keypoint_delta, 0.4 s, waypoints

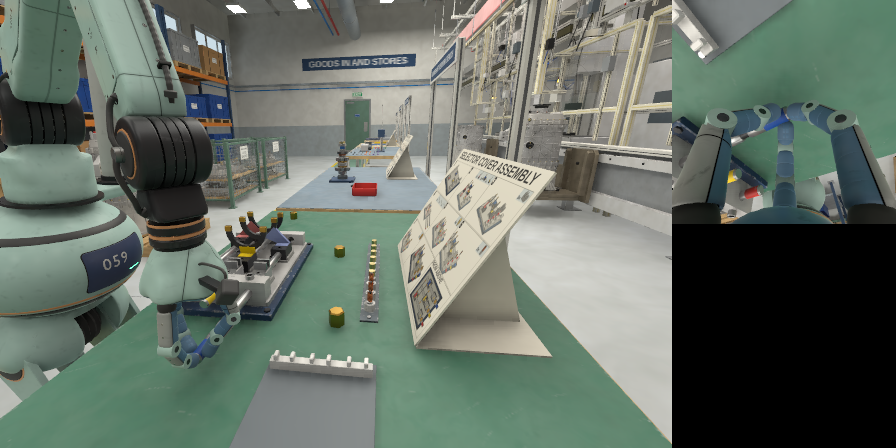R -184 274 340, -1 100 -1, -93 -1 -37, 9, tips 0 -13 144, 10 6 144, -11 8 144. Base. Camera 1120, 0 29 96, 100 2 0

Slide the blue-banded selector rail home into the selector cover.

R507500552492499498509499504t500516491i478487483m520483485 B500500500
